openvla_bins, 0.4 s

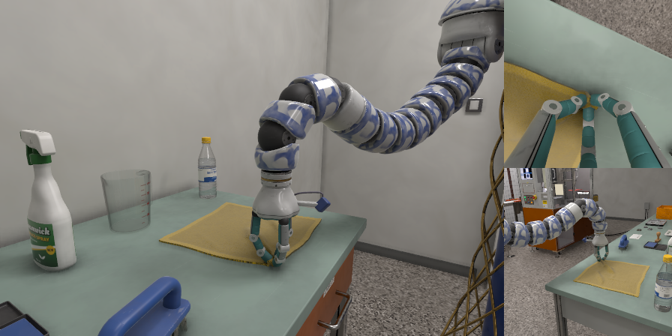R 46 179 587, 0 98 19, -66 14 -74, 5, tips 0 -9 147, 9 6 148, -10 7 147. Camera 1156, 0 -98 -19

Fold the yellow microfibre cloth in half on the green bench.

127 128 130 128 128 128 3 128 128 128 128 128 128 128 128 128
